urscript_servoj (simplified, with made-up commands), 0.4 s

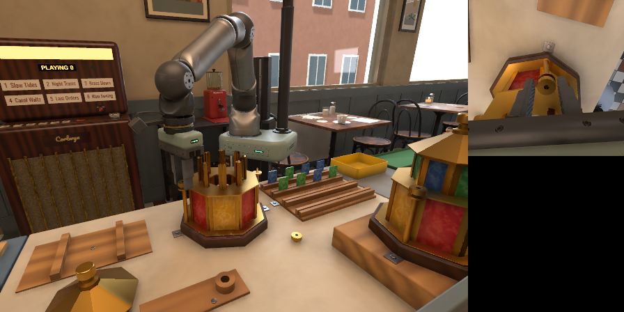R joints -25 47 -21 73 17 62 -160, 656 136 129, 0 0 -100, -32 -95 0, 31. Torso joints 534. Base. Camera 1059 485 362, -84 -45 -32, -46 89 -2
servoj([-0.4282, 0.8256, -0.3604, 1.2826, 0.2951, 1.0859, -2.7839])
rq_move(184)
set_torso([0.534])
set_base([0.000, 0.000, 0.0000])

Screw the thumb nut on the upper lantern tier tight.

servoj([-0.4283, 0.8257, -0.3607, 1.2825, 0.2954, 1.0860, -2.7826])
rq_move(255)
set_base([0.000, 0.000, -0.0002])
